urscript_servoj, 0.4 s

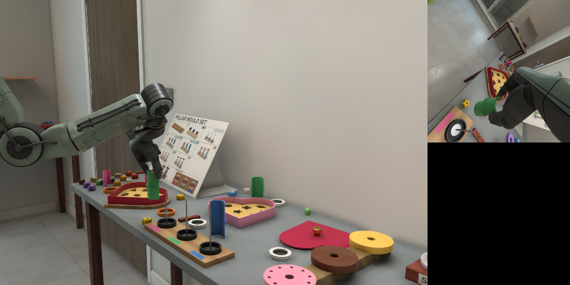R joints 56 20 93 44 -111 -106, 466 -336 968, 27 -15 -95, 48 87 1, 23, tips 19 26 149, 20 84 150, 8 53 80, -13 50 71. Torso joints 745. Base. Camera -557 -920 1262, 92 35 -17, 35 -94 -1
servoj([0.9797, 0.3530, 1.6239, 0.7701, -1.9288, -1.8504])
rq_move(204)
set_thumb([0.019, 0.026, 0.149])
set_index([0.020, 0.084, 0.150])
set_middle([0.008, 0.053, 0.080])
set_ring([-0.013, 0.050, 0.071])
set_torso([0.745])
set_base([0.000, 0.000, 0.0000])

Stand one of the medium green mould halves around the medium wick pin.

servoj([0.9796, 0.3562, 1.6165, 0.7691, -1.9273, -1.8521])
rq_move(236)
set_thumb([0.020, 0.033, 0.148])
set_index([0.021, 0.078, 0.149])
set_base([-0.048, -0.001, 0.0442])
